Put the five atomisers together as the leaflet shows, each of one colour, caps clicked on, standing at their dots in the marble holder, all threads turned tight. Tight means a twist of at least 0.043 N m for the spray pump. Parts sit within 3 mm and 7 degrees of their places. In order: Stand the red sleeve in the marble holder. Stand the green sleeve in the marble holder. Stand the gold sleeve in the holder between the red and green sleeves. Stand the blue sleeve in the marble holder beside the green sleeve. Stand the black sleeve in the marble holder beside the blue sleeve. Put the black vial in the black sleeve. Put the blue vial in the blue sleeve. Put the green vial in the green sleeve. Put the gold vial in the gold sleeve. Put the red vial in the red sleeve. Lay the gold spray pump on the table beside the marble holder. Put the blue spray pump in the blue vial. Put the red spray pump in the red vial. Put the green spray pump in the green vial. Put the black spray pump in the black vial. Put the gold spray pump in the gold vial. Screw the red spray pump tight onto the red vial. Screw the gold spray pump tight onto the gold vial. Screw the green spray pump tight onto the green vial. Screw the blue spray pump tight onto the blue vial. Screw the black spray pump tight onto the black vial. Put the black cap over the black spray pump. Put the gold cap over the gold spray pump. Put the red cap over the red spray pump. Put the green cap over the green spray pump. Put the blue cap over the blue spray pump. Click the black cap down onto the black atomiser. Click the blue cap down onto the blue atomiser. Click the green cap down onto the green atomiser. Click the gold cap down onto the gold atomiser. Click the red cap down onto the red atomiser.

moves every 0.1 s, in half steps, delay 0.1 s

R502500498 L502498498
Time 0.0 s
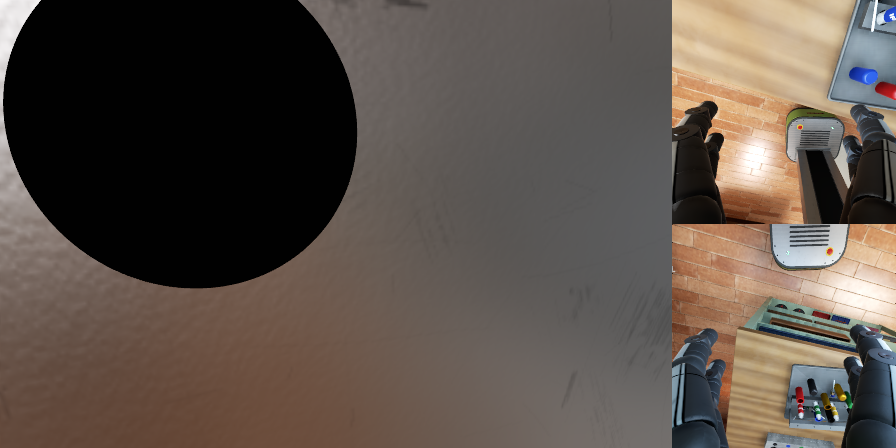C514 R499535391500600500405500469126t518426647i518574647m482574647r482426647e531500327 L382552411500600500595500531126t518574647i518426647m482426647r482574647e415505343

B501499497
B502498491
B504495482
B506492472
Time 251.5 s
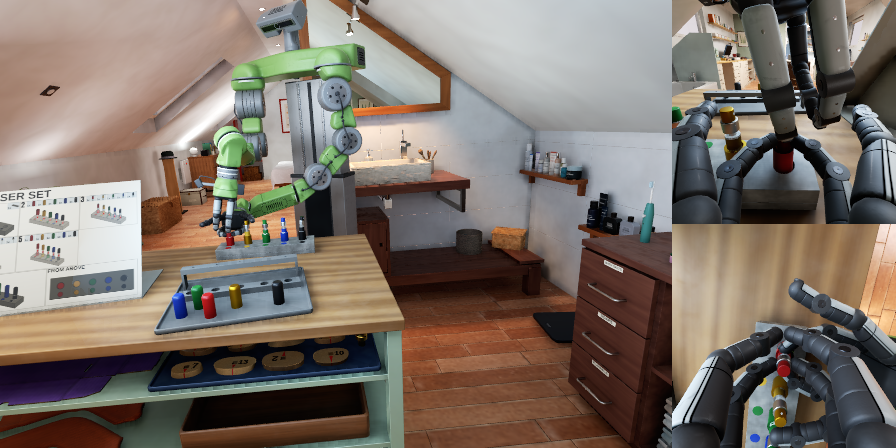C514 R408565529478598500500500600000t518492646i518508647m482513648r482486648e418512605 L412568531505499400400500495126t518576646i518426647m482488648r482513648e480542607

R504498514500604500500
R506500512500604500500
R508500512500606500500
R510498510500606500500
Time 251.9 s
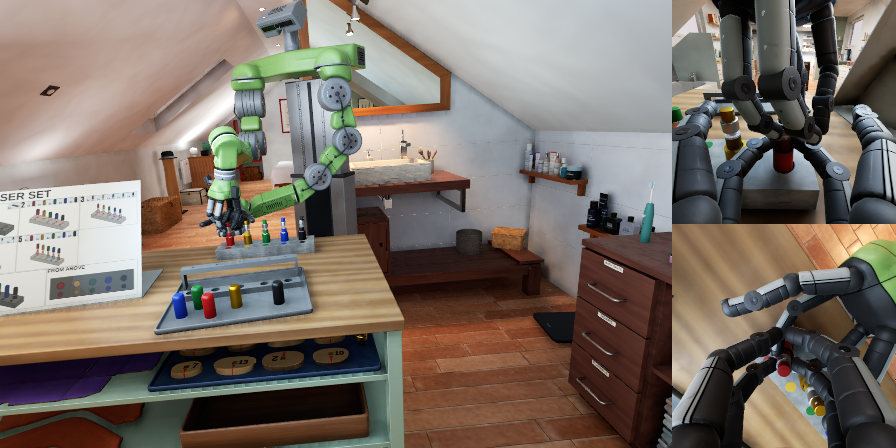C514 R409565532483598514564500577000t518492646i518508647m482513648r482486648e417510600 L412568531505499400400500495126t518576646i518426647m482488648r482513648e480542607

R510500508500604500500e485494480
R512500506500604500500e484486488 Le502504500
R512498504500606500500e482490498
R512500502500606500500e482502504
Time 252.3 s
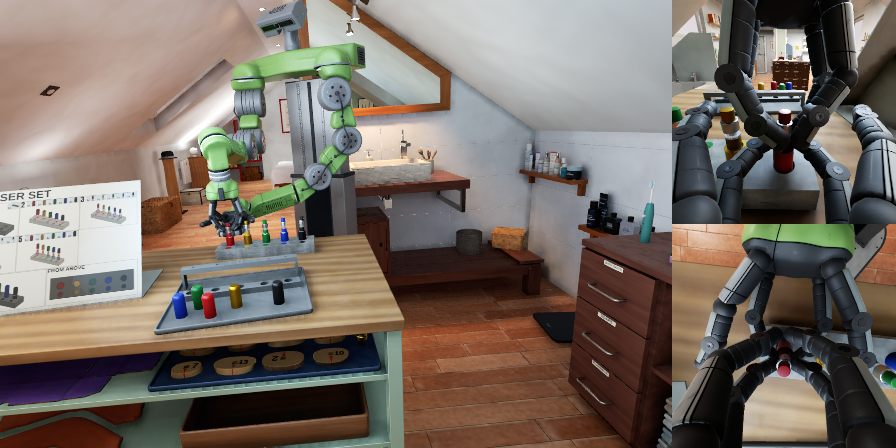C514 R412565533498597522600500508000t518492646i518508647m482513648r482486648e414509596 L412568531505499400400500495126t518576646i518426647m482487648r482513648e480542607

R512500500500604500500
R510500496500604498500
R510500494498606498500
R508500494498606500500
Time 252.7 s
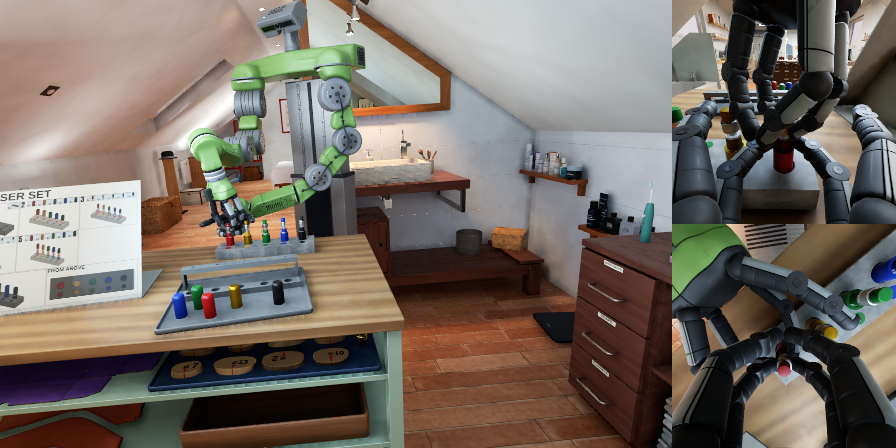C514 R415565532514597517575500434000t518492646i518508647m482514648r482487648e411513598 L412568531505499400400501495126t518576646i518426647m482487648r482513648e481543607

R506498492500606500500
R504498492500606500500
R500500490500606500500
R498500490500602500500
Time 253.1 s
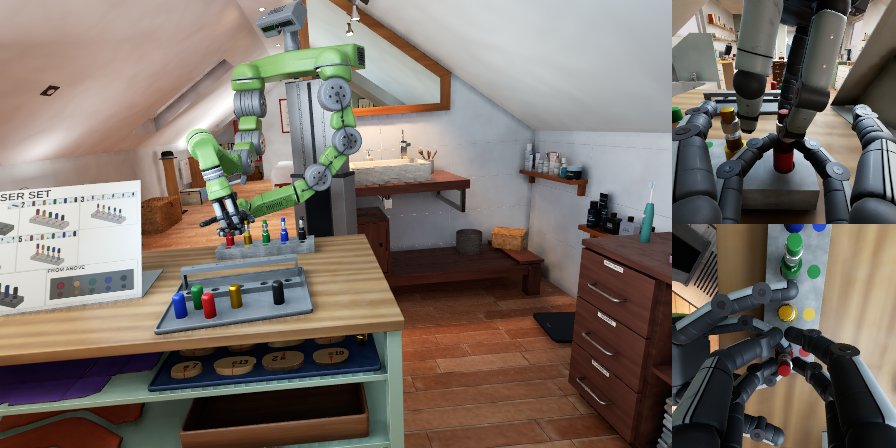C514 R416565529522598501505500400000t518492646i518508647m482514648r482487648e409525603 L412568531505499400400501495126t518576646i518426647m482487648r482513648e481543607

R498498492500586500500
R498498496498564500500
R500498498498536500500
hold
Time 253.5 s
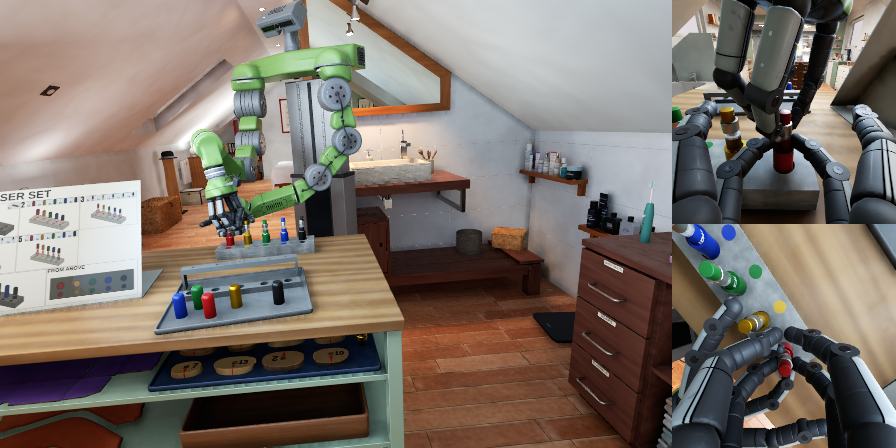C514 R415565527518598488445500417000t518492646i518508647m482514648r482487648e410532607 L412568531505499400400501495126t518576646i518426647m482487648r482513648e480543607

hold
hold
Rm500506500r500491500
Rm500509500r500487500
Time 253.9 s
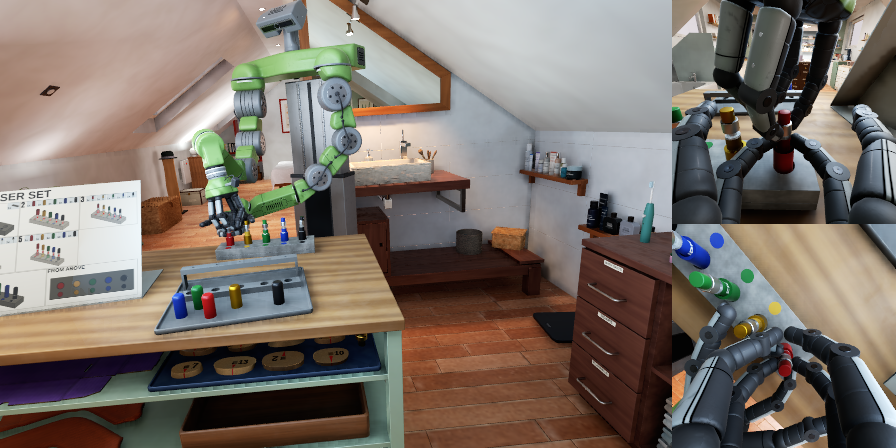C514 R415565527518597486440500420000t518492646i518508647m482514648r482486648e410532607 L412568531505499400400501495126t518576646i518426647m482487648r482513648e480543607

Rm500511500r500488499
Rm500506500r500493500
R500500502m500500499r500502499
Rm500497499r500504500
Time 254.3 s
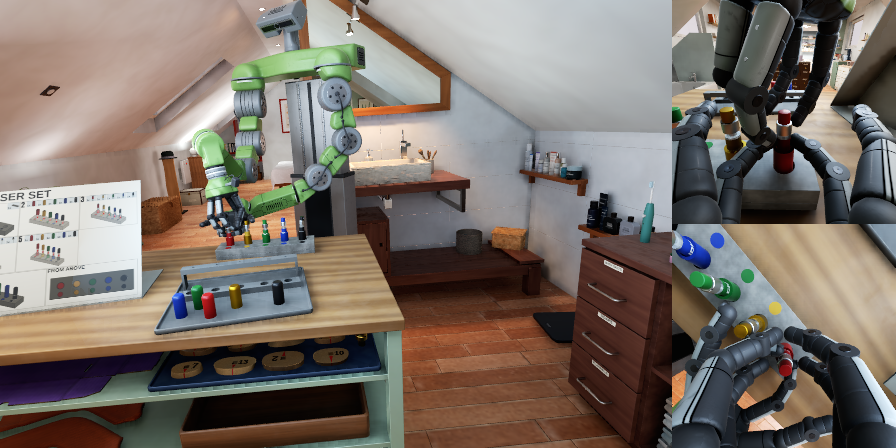C514 R415565527518597486441500420000t518492646i518508647m482523648r482475647e410532607 L412568531505499400400501495126t518576646i518426647m482487648r482513648e480543607

Rm500497499r500505499
Rm500498499
hold
hold
R502498504500478500500
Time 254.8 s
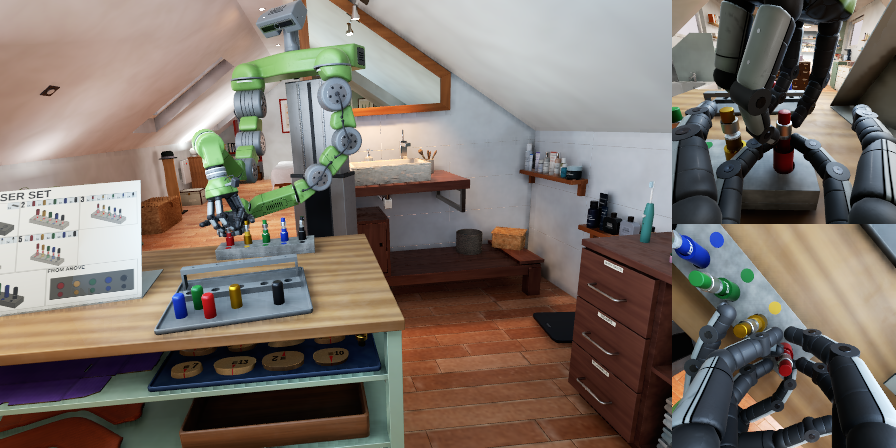C514 R415565527518597486441500420000t518492646i518508647m482520647r482480647e410532607 L412568531505499400400501495126t518576646i518426647m482487648r482513648e480543607

R504498508500450498500
R502498510500424498500
R502498512500404500500
R502498512500394500500
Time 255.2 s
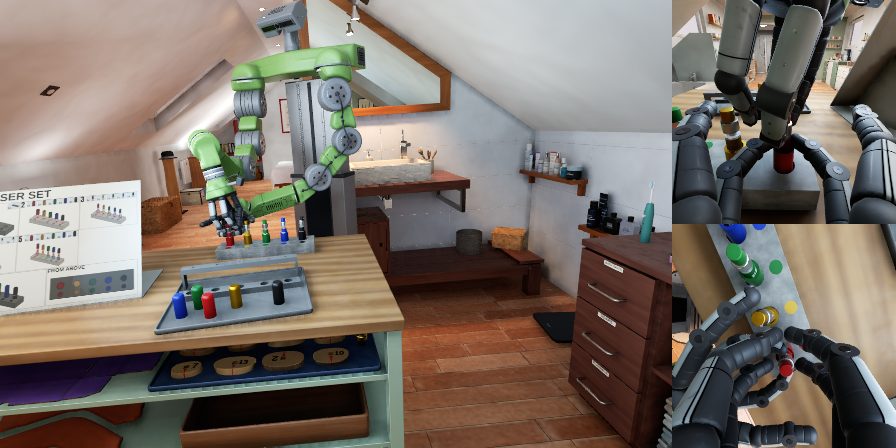C514 R416565529523597498489500401000t518492646i518508647m482520647r482480647e409528604 L412568531505499400400501495126t518576646i518426647m482487648r482513648e480543607

R500498514500394500500
R496498514500394500500
R494498512500394500500e507436478 Le498502500
R492498510498394500500
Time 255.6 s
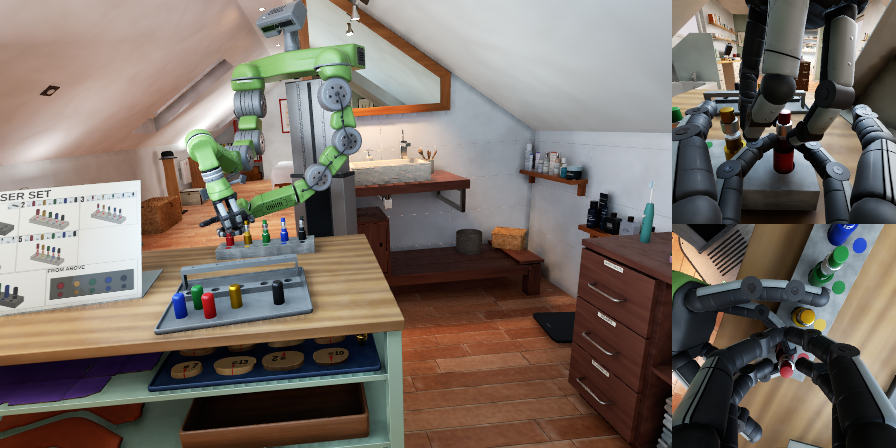C514 R415565531519597513556500417000t518492646i518508647m482520647r482480647e409520600 L412568531505499400400501495126t518576646i518426647m482487648r482513648e480543607

R492498510498394500500
R490500508500394500500
R490496504500394500500
R490498502500394502500
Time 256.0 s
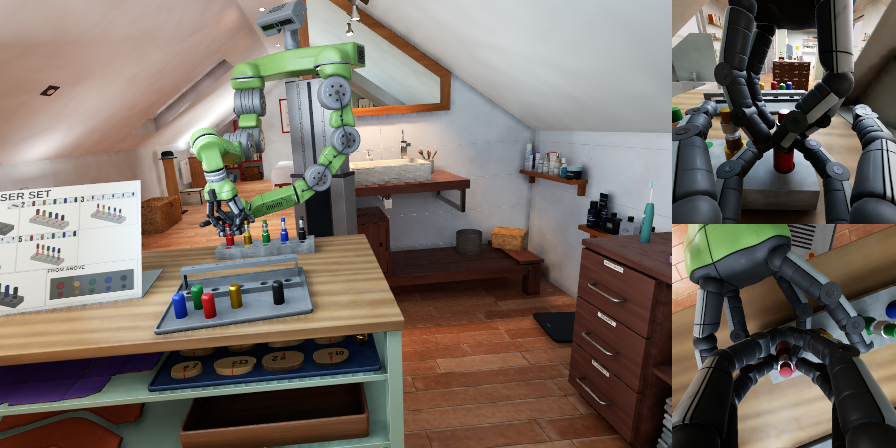C514 R413565533505597522598499482000t518492646i518508647m482520647r482480647e412509597 L412568531505499400400501495126t518576646i518426647m482487648r482513648e481543607

R490498500498394502500
R490498498500394500500
R490500496500396500500
R492500492500394500500e511512522
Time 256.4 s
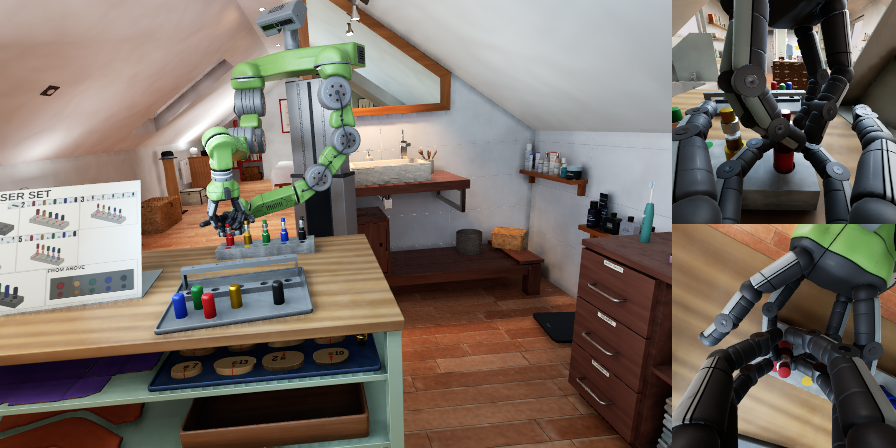C514 R410565532486597517575500566000t518492646i518508647m482520647r482480647e416504599 L412568531505499400400500495126t518576646i518426647m482487648r482513648e481543607

R494498492500394500500
R496498492500396500500
R498498490498394500500
R500500490498394500500
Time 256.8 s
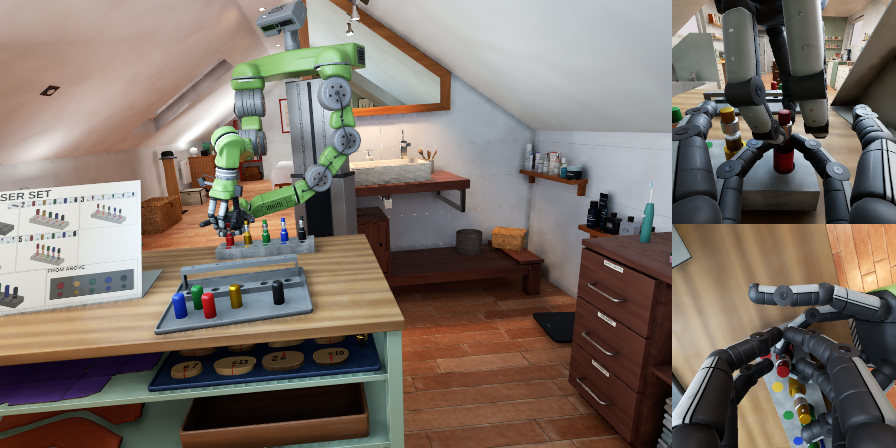C514 R408565530478598504515499599000t518492646i518508647m482520647r482480647e417507603 L412568531505499400400500495126t518576646i518426647m482487648r482513648e481543607

R504498490500396500500
R506498490500396500500
R506500492500396500500
R508500494500394500500
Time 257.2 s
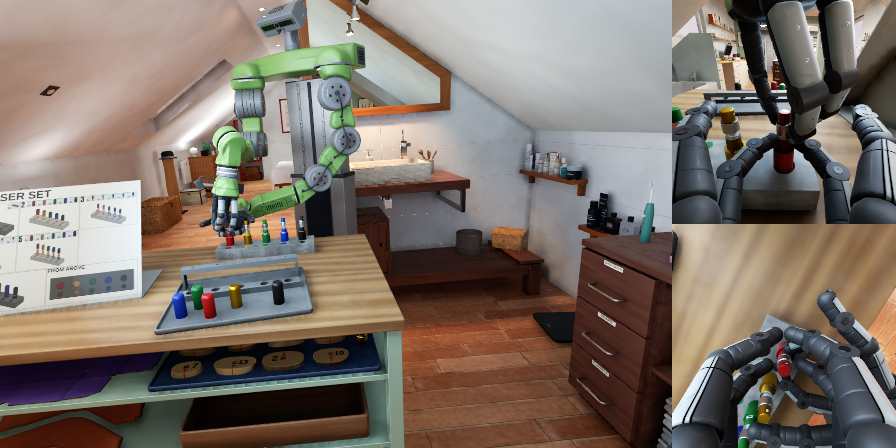C514 R409565527482598487440500580000t518492646i518508647m482520647r482480647e417509611 L412568531505499400400500495126t518576646i518426647m482487648r482513648e481543607

R510498496498394500500e489494522 Le498502500
R512498498498394500500
R512498500500394500500e486502506
R512500502500394500500e486506496 Le498496500
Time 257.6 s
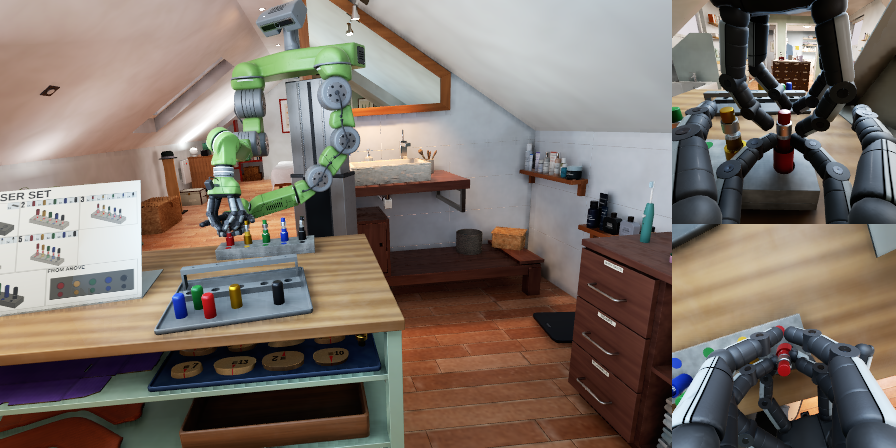C514 R412565525497597478401500513000t518492646i518508647m482520647r482480647e414508616 L412568531505499400400501495126t518576646i518426647m482487648r482513648e481544607

R512500504500398498500
R510498504500414498500
R508500506500436500500e492498486
R504498504500466500500e496508492 Le500500500
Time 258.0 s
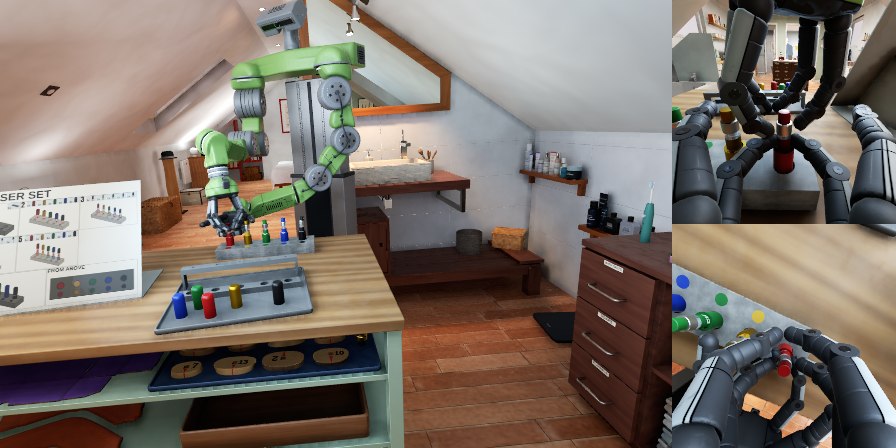C514 R414565525512597481415501447000t518492646i518508647m482520647r482480647e412508615 L412568531505499400400501495126t518576646i518426647m482487648r482513648e481543607

R502498504500488500500
hold
R502500502
Rm500492500r500509500
Rm500485498r500515498
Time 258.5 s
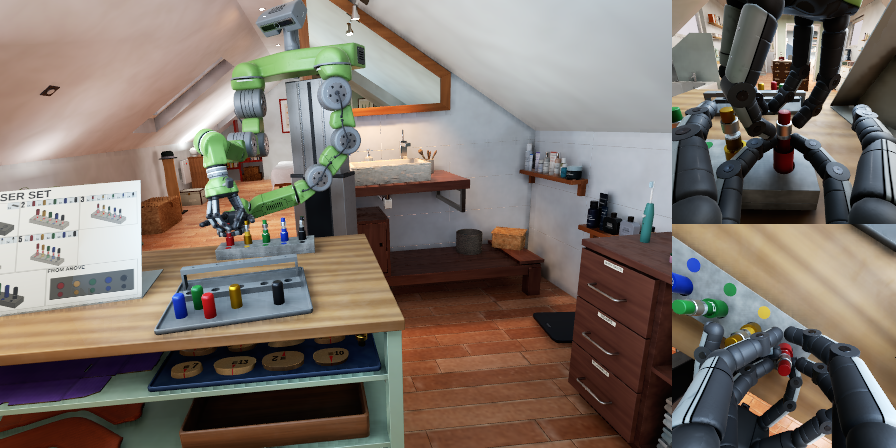C514 R415565526514597483421500438000t518492646i518508647m482520647r482481646e411509614 L412568531505499400400501495126t518576646i518426647m482487648r482513648e481543607

hold
Rm500484496r500515496
Rm500482494r500518494
hold
hold
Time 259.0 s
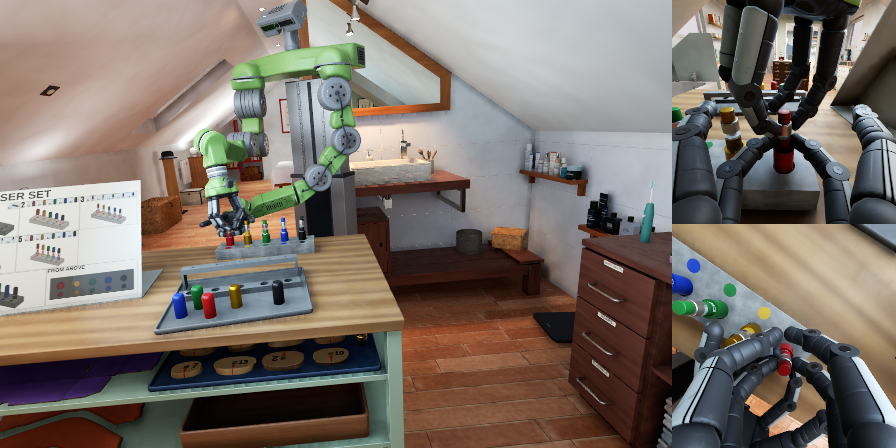C514 R415565526514597483421500438000t518492646i518508647m482514648r482486648e411509614 L412568531505499400400501495126t518576646i518426647m482487648r482513648e481543607

hold
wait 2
R498500500500524500500
R496500498500552500500
R492500498500578500500
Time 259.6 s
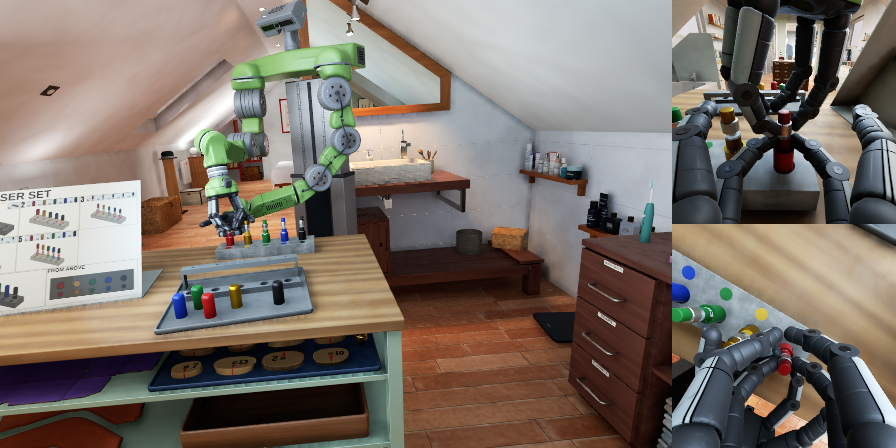C514 R414565526512597481414501449000t518492646i518508647m482514648r482486648e411509614 L412568531505499400400501495126t518576646i518426647m482487648r482513648e481543607

R490500498500596500500
R490500500500604502500
R490500502500606502500
R490500504498606500500
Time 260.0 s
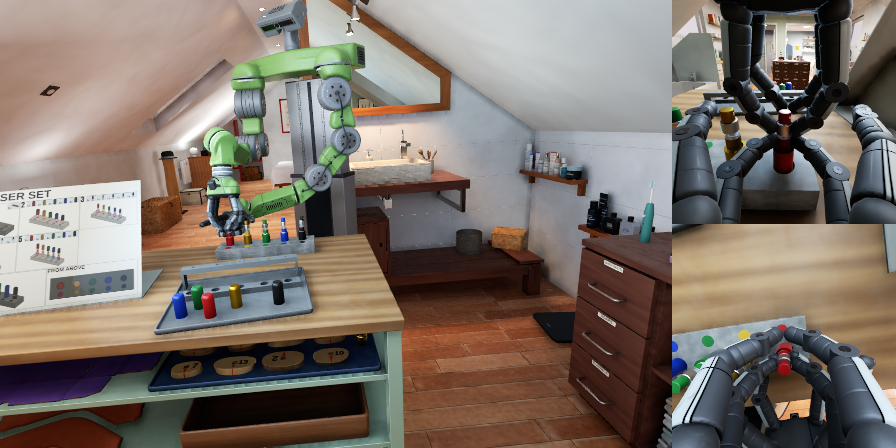C514 R411565525496598479401500517000t518492646i518508647m482513648r482486648e414512615 L412568531505499400400501495126t518576646i518426647m482487648r482513648e481543607

R490500506498606500500
R490500510500606500500
R492500512500606500500
R494500512500606500500
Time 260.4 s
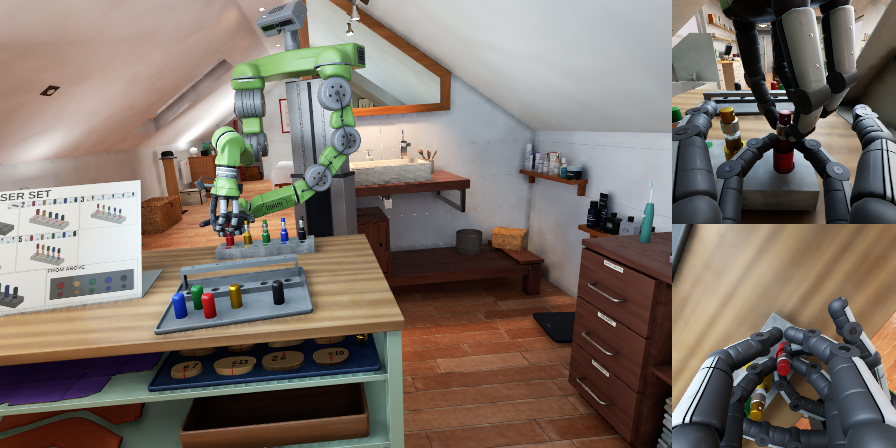C514 R409565527482598487444501583000t518492646i518508647m482513648r482486648e416513612 L412568531505499400400500495126t518576646i518426647m482487648r482513648e480543607

R498500512502606500500
R500500514502606502500
R502500514500606502500
R504500514500606500500
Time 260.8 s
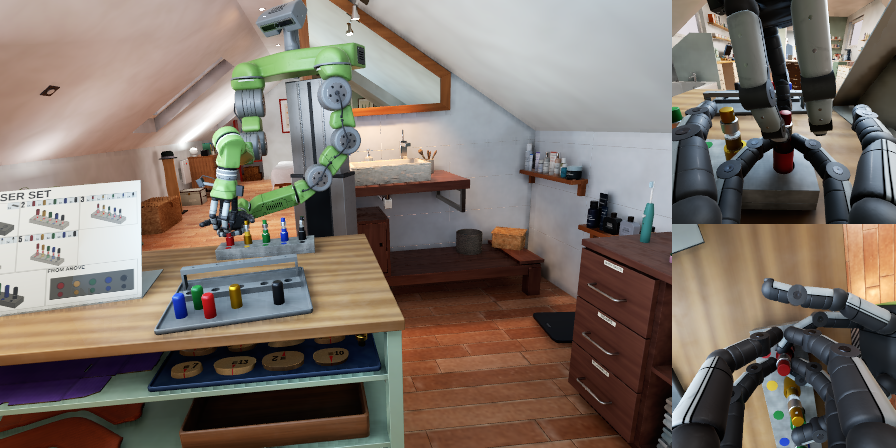C514 R408565530478597505520500598000t518492646i518508647m482513648r482486648e418511604 L412568531505499400400500495126t518576646i518426647m482487648r482513648e481543607

R504500512500604500500e491486466
R506500512500604500500e489486474
R510500510500606500500e487496476 Le500500500
R510498508500606500500e485504480 Le498498500
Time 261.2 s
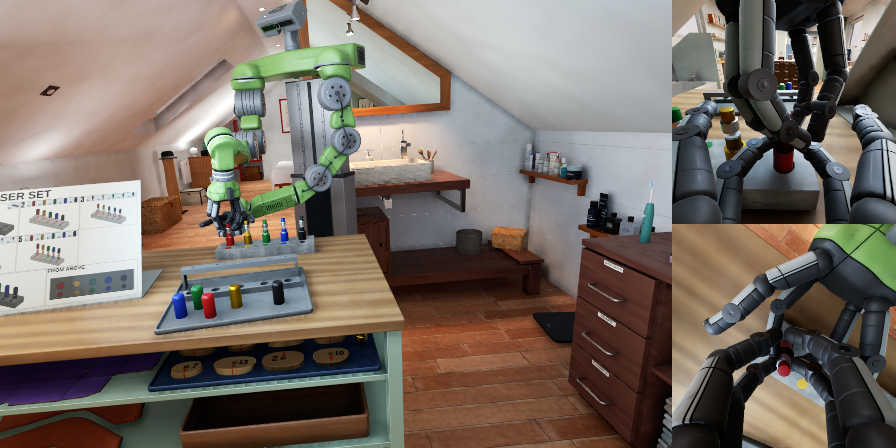C514 R410565532488598519584500554000t518492646i518508647m482513648r482486648e416509598 L412568531505499400400500495126t518576646i518426647m482487648r482513648e481543607

R512500506500606500500e484502490
R512500502500606500500e482500496
R512500500500606500500e482508500 Le498498500
R512500500500606500500e484526506 Le498496498
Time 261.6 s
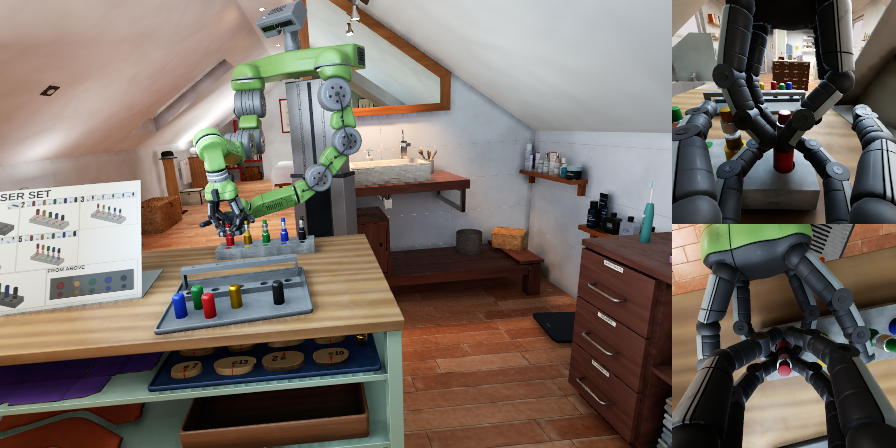C514 R413565532507597521595500467000t518492646i518508647m482514648r482487648e412510596 L412568531505499400400501495126t518576646i518426647m482487648r482513648e481543607

R510500498500604498500
R510500494500604498500
R508500492500606500500
R506500492500606500500
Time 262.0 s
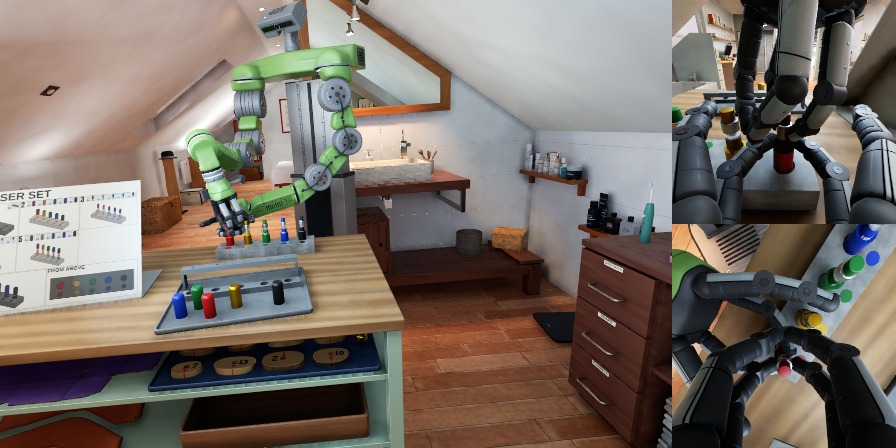C514 R416565531520597510543500410000t518492646i518508647m482514648r482487648e410520600 L412568531505499400400501495126t518576646i518426647m482487648r482513648e480543607

R504500492500606500500
R500500490500606500500
R498500490500602500500e503530524
R498500492500586500500e502524518 Le498494498
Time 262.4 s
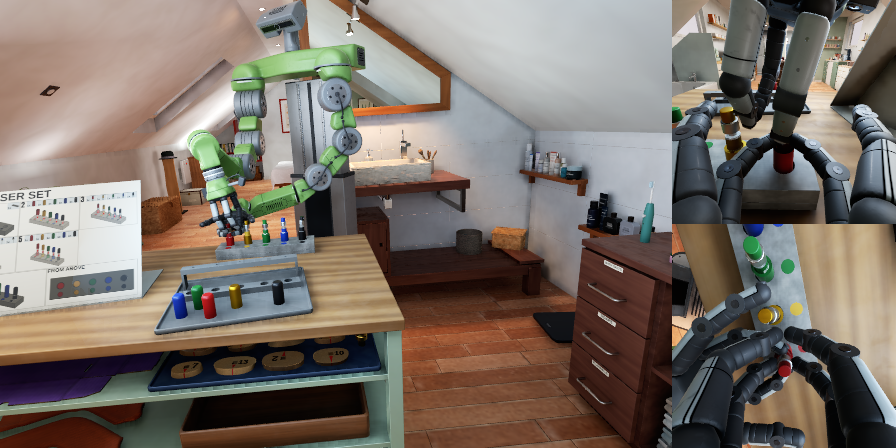C514 R416566528522597495476500403000t518492646i518508647m482514648r482486648e409528604 L412568531505499400400500495126t518576646i518426647m482487648r482513648e480543607

R498500494500564500500
R500500498500536500500
hold
R500500502500502500500
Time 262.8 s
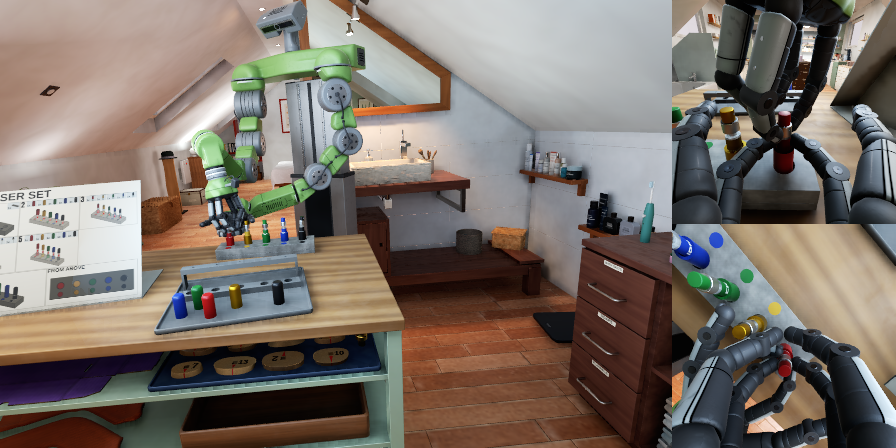C514 R415566527518597487440500420000t518492646i518508647m482514648r482486648e410532606 L412568531505499400400500495126t518576646i518426647m482487648r482513648e480542607

hold
Rm500504500r500495500
Rm500507500r500489500
Rm500510500r500487499
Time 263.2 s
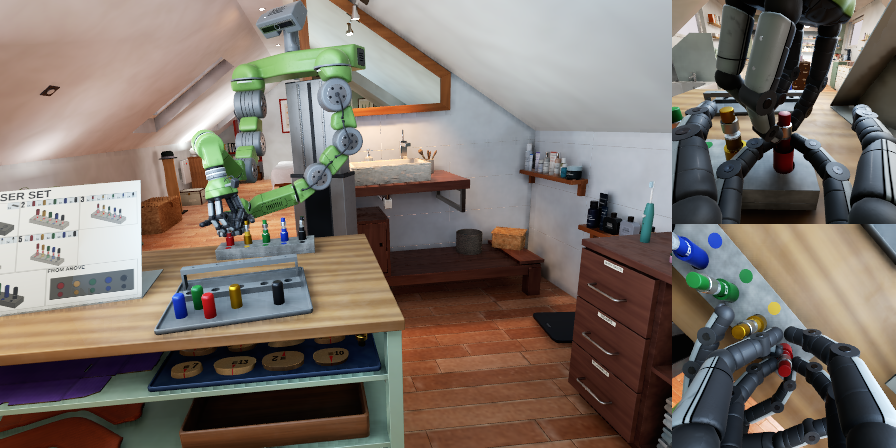C514 R415566527518597487440500420000t518492646i518508647m482515648r482485648e410532607 L412568531505499400400500495126t518576646i518426647m482487648r482513648e480542607

Rm500507500r500489500
Rm500501499r500499499
Rm500498499r500504499
Rr500506499
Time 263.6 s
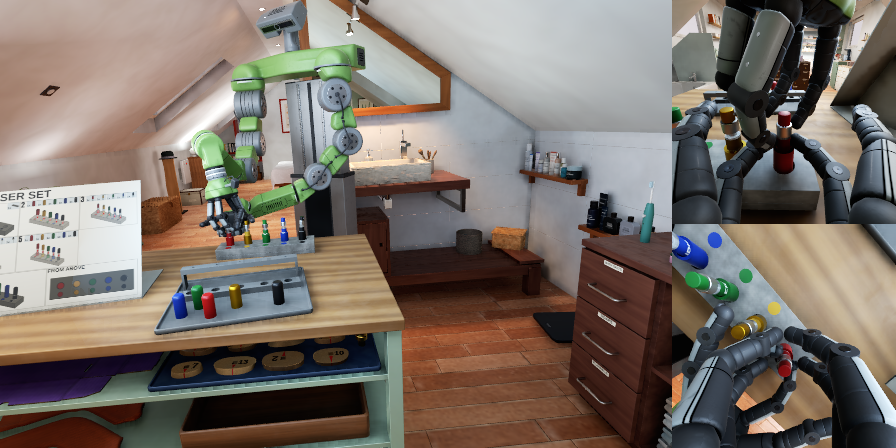C514 R415566527518597487440500420000t518492646i518508647m482521648r482476647e410532607 L412568531505499400400501495126t518576646i518426647m482487648r482513648e480542607

hold
Rm500499499
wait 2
R502498504498478500500
R504498506498452500500
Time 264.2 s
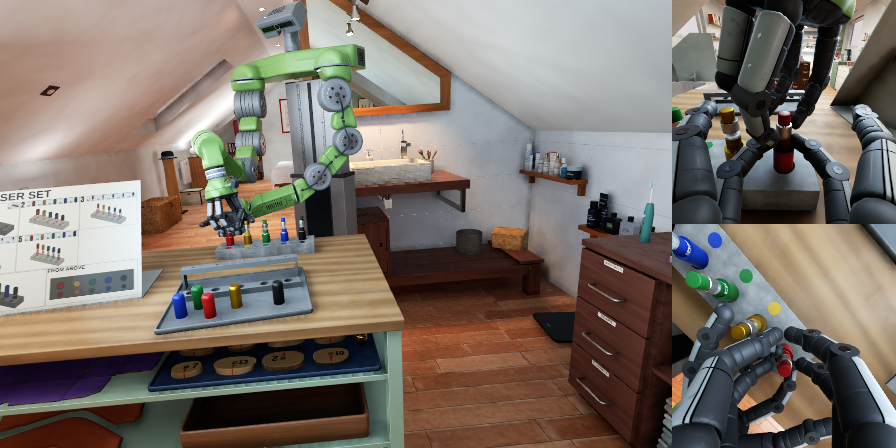C514 R415566527518597487442500419000t518492646i518508647m482519647r482480647e410532607 L412568531505499400400501495126t518576646i518426647m482487648r482513648e480542607

R504498510500428500500
R502498512500412500500
R500498512500404500500
R500496512500404500500
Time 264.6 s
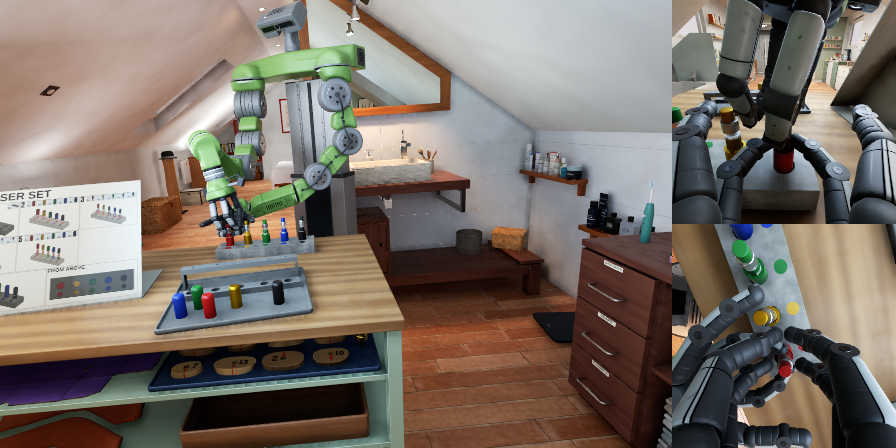C514 R416566529522597497486500401000t518492646i518508647m482519647r482480647e409528604 L412568531505499400400501495126t518576646i518426647m482487648r482513648e480542607

R498496512500404500500
R496498512500402500500
R494498510498402500500e508444482 Le498502500
R494498508498404500500
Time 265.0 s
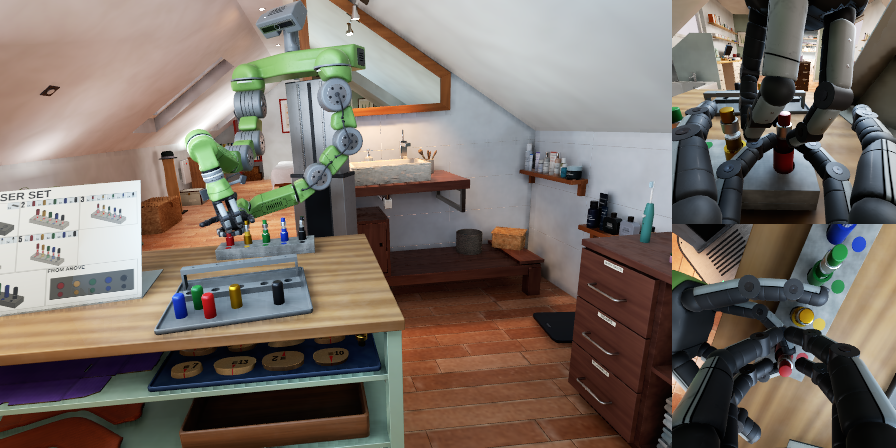C514 R415566531519597512555500417000t518492646i518508647m482519647r482480647e410519599 L412568531505499400400501495126t518576646i518426647m482487648r482513648e480542607

R494498508500404500500
R490500506500404502500
R490498502498404502500
R490500502500404500500
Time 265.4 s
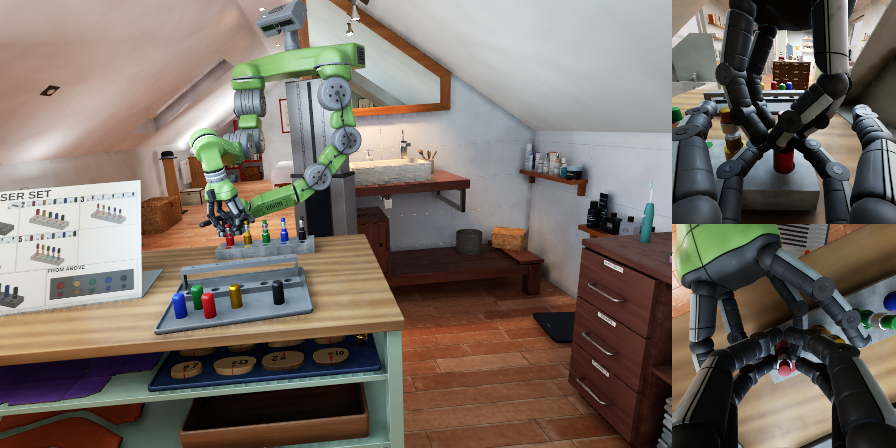C514 R413565533506597522597499475000t518492646i518508647m482519647r482480647e412508596 L412568531505499400400501495126t518576646i518426647m482487648r482513648e480542607

R490498500500404500500
R492498498498406500500
R492498500498422502500
R494498500500442502500
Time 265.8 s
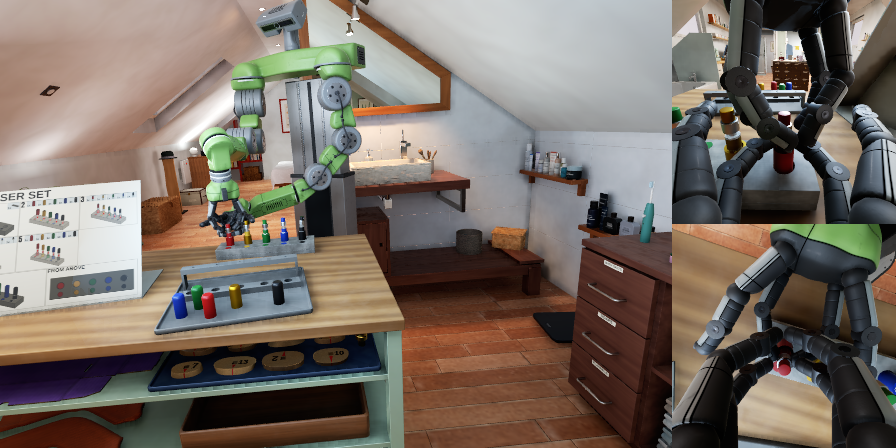C514 R411565532491598520589499545000t518492646i518508647m482519646r482480647e415505597 L412568531505499400400500495126t518576646i518426647m482487648r482513648e480542607

R498500500500468500500
R500498500500490500500
hold
hold
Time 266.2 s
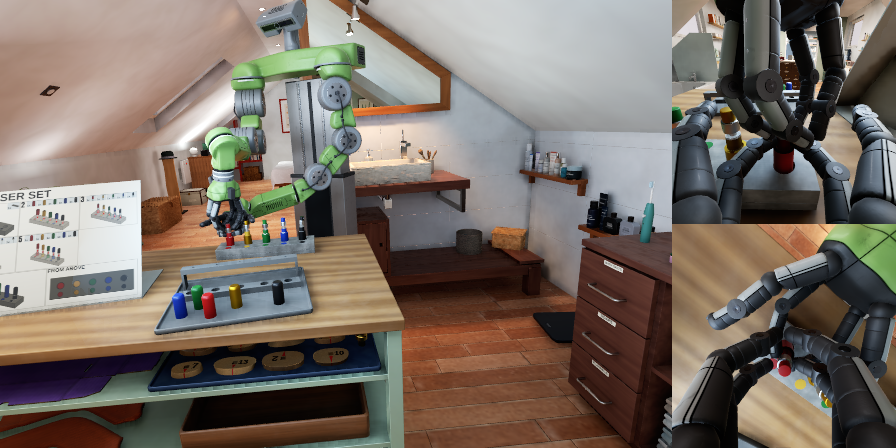C514 R409565532485598516574500568000t518492646i518508647m482519646r482480647e416504599 L412568531505499400400500495126t518576646i518426647m482487648r482513648e480542607

Rm500491500r500509500
Rm500485498r500515498
hold
Rm500483495r500515495
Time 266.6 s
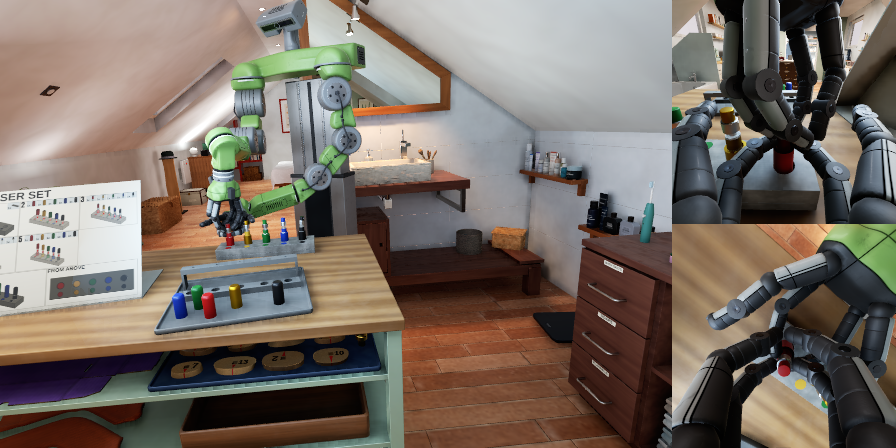C514 R410565532485598516574500567000t518492646i518508647m482514648r482486648e416504599 L412568531505499400400500495126t518576646i518426647m482487648r482513648e480542607

Rm500482494r500519493
hold
hold
Rm500482493r500518493
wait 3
R504500504500524500500
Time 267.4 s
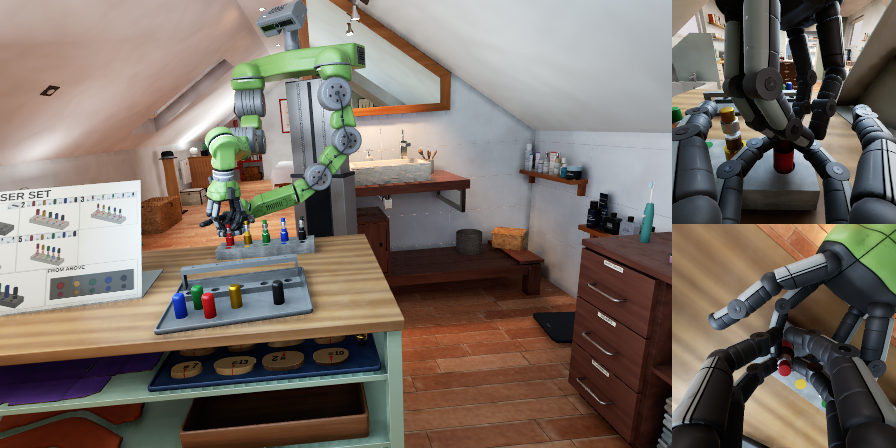C514 R410565532485598516574500567000t518492646i518508647m482514648r482487648e416504599 L412568531505499400400500495126t518576646i518426647m482487648r482513648e480542607

R506500506500552500500
R508500506500580500500
R510500506500598500500
R512500504500606500500
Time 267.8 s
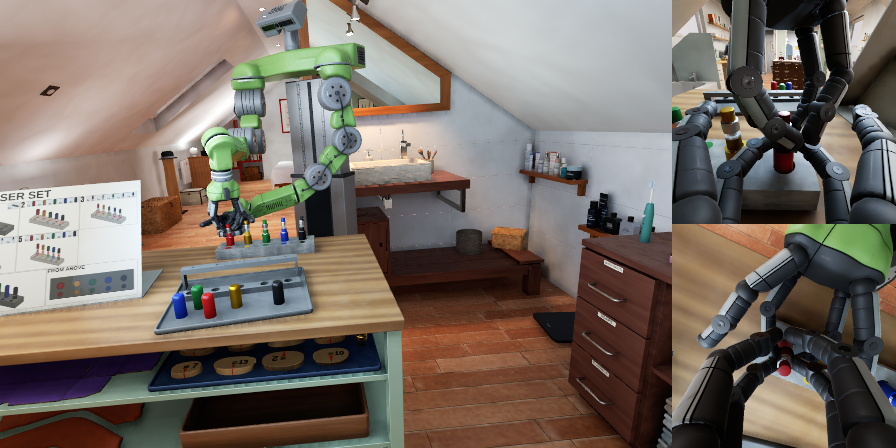C514 R411565532492598521593500537000t518492646i518508647m482514648r482487648e415505597 L412568531505499400400500495126t518576646i518426647m482487648r482513648e480542607

R514502502500608498500
R514500500500608498500
R512500498500608500500e484530512
R510500496500608500500e486532516 Le498498500
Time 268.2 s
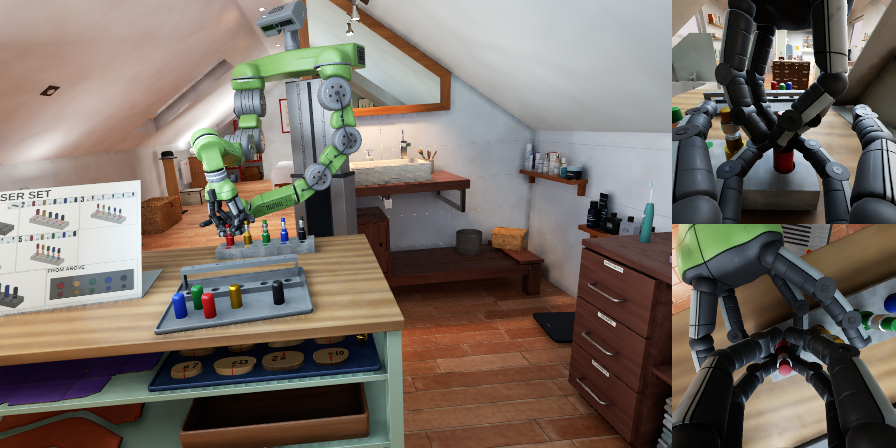C514 R414565532511598519587500450000t518492646i518508647m482514648r482487648e411513597 L412568531505499400400501495126t518576646i518426647m482487648r482512648e480542607

R510500494500606498500e488542518 Le498496500
R506500494500588498500
R504500496500566498500
R502500498500536498500
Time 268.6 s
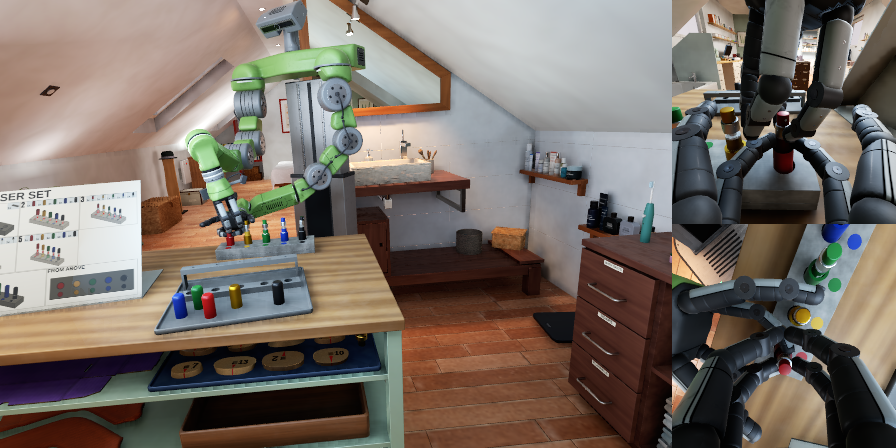C514 R416565530521597507533499406000t518492646i518508647m482514648r482487648e409521601 L412568531505499400400501495126t518576646i518426647m482486648r482512648e480542607

R502498500500512500500
hold
R502500502
Rm500504500r500496500
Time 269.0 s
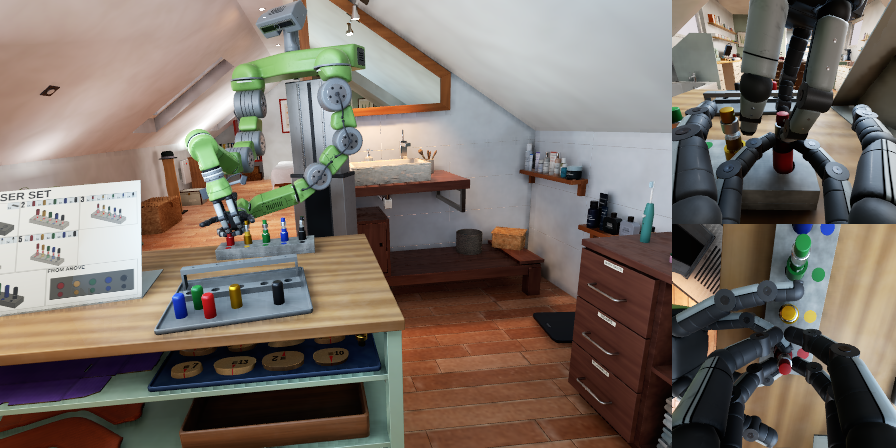C514 R416565530522597505523500403000t518492646i518508647m482514648r482487648e409522602 L412568531505499400400501495126t518576646i518426647m482486649r482512648e480542607

Rm500507500r500489500
Rm500510500r500487499
Rm500507500r500488499
Rm500501499r500499499
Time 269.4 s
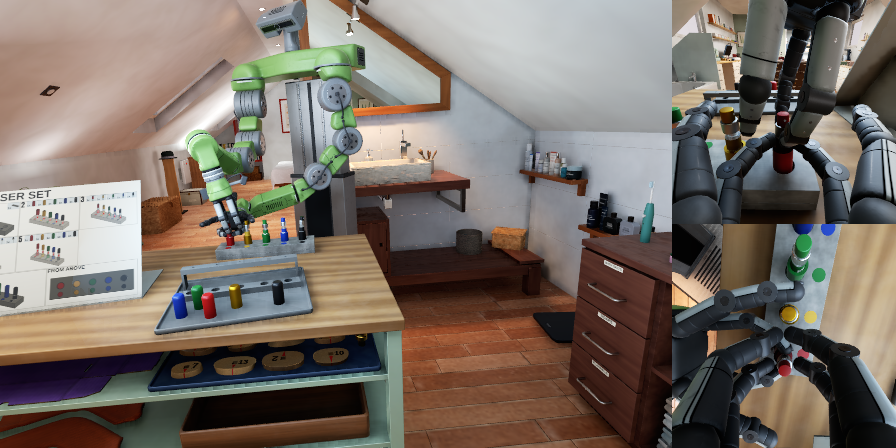C514 R416566530522597505523500403000t518492646i518508647m482519648r482479648e409522602 L412568531505499400400500495126t518576646i518426647m482486648r482512648e480542607

Rm500498499r500504500
Rm500497499r500506500
hold
hold
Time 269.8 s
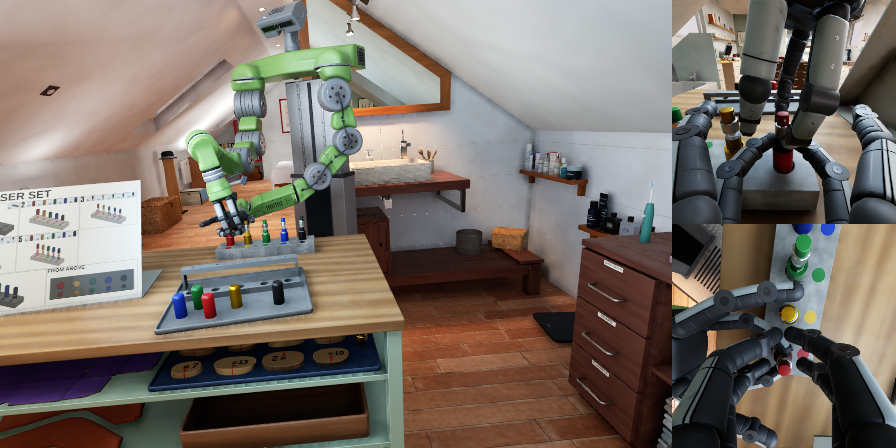C514 R416566530522597505523499403000t518492646i518508647m482520647r482479647e409522602 L412568531505499400400500495126t518576646i518426647m482486648r482512648e480542607

hold
Rm500485497r500515497
hold
Rr500514497
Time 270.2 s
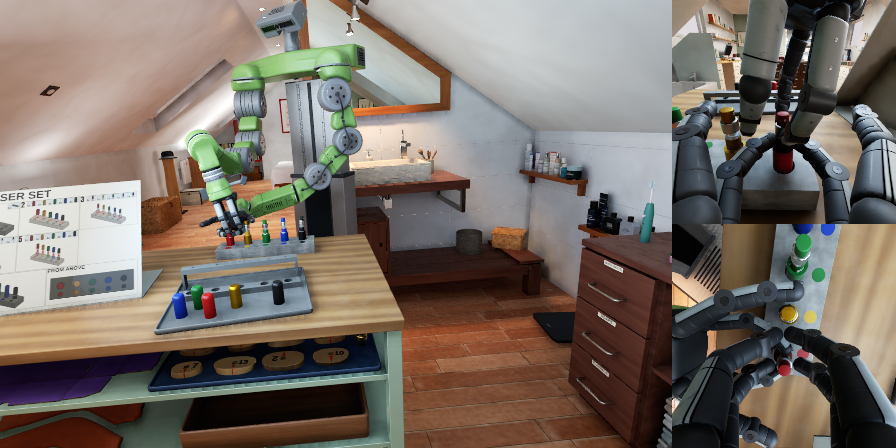C514 R416566530522597505523499403000t518492646i518508647m482515646r482485646e409522602 L412568531505499400400500495126t518576646i518426647m482486648r482512648e480542607

Rm500483495r500516496
hold
Rr500516495
hold
Rr500517494
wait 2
R502500500500518500500
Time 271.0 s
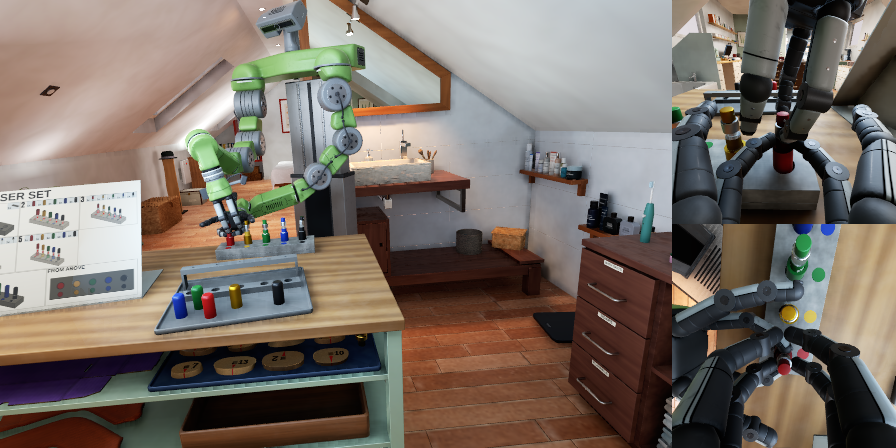C514 R416565530522597505523499403000t518492646i518508647m482513648r482486648e409522602 L412568531505499400400501495126t518576646i518426647m482486648r482512648e480542607

R502500498502536500500
R502500496502554500500e498506502 Le502508500
R500498494500568500500
R500498494498574500500
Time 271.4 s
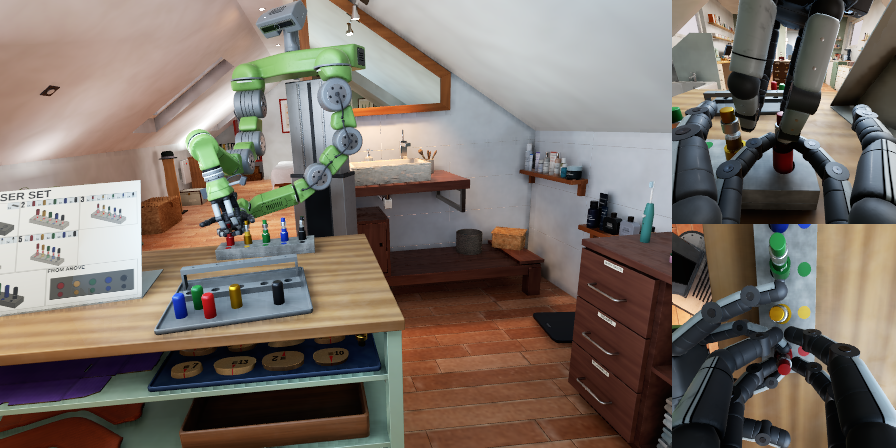C514 R416565529522597500498501400000t518492646i518508647m482513648r482486648e409523603 L412568531505499400400501495126t518576646i518426647m482486649r482512648e480542607

R500500494498572500500
R500500496500560498500
R500498496500546500500
R500498498500526500500
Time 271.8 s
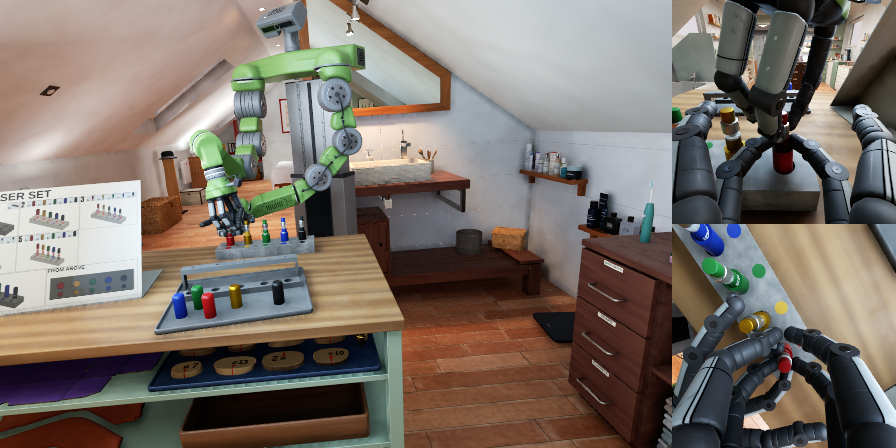C514 R416565527520597489450500414000t518492646i518508647m482513648r482487648e410529607 L412567531505499400400501495126t518576646i518426647m482485649r482511647e481543607

hold
hold
Rm500506500r500494500
Rm500511500r500489500
